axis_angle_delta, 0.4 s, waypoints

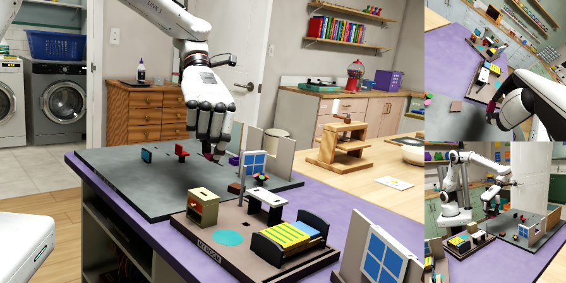R 487 327 135, 1 -1 -100, 41 -91 1, 19, tips 21 37 177, 21 91 178, 9 63 92, -14 60 82, -31 58 74. Base. Camera 473 -488 378, 2 97 -26, 100 1 10

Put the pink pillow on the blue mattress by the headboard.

position: 6.3 -6.3 2.9; rotation: 0.00 0.06 1.00 5.0; gripper: 0.3; thumb: 0.1 0.7 -0.2; index: 0.1 -0.7 -0.2; middle: 0.0 0.0 0.0; ring: 0.0 0.0 0.0; little: 0.1 0.0 0.1
base: 0.0 0.0 0.0
